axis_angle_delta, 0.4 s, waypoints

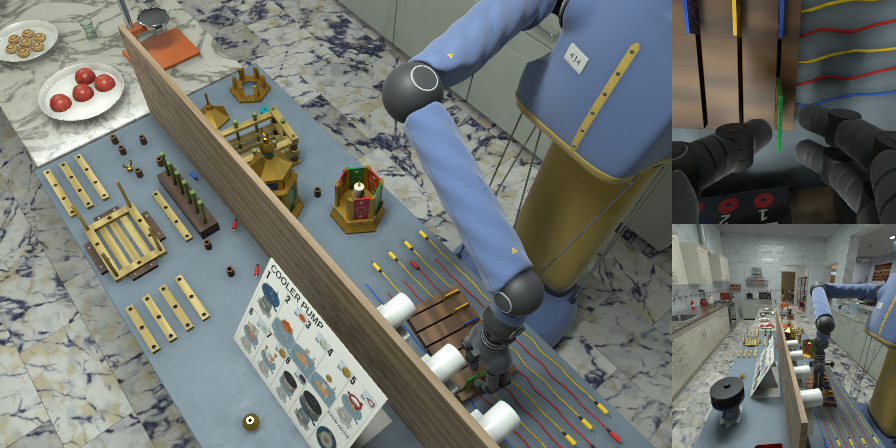R 668 339 935, 0 6 -100, 9 99 6, 18, tips 0 -21 176, 15 20 178, -15 20 178. Base. Camera 1185 537 2202, -30 -47 -83, -85 53 0

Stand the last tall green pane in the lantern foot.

position: 0.0 -0.2 -2.7; rotation: -0.35 -0.54 0.77 0.6; gripper: 1.8; thumb: 0.0 0.0 0.0; index: 0.0 0.0 0.0; middle: 0.0 0.0 0.0
base: 0.0 0.0 0.0
